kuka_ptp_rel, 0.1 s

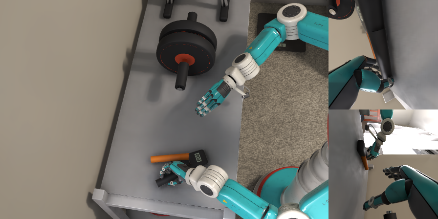R joints 71 46 -80 107 26 -14 11, 430 -18 66, 71 28 -64, 12 86 50, 63, tips 10 -8 81, 14 69 82, 3 70 83, -8 70 80, -19 69 68. L joints 56 42 -49 81 47 -40 -46, 506 189 12, 64 35 -68, -48 88 0, 16, tips 11 -19 82, 14 -45 83, 2 -45 83, -8 -39 81, -18 -39 72. Torso joints 331. Camera 373 475 969, 17 -46 -87, -98 -17 -10

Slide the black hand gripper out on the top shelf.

L: PTP_REL {A1 -0.29, A2 0.71, A3 -0.33, A4 1.27, A5 1.76, A6 0.34, A7 -1.55}
L: GRIP(1.4)
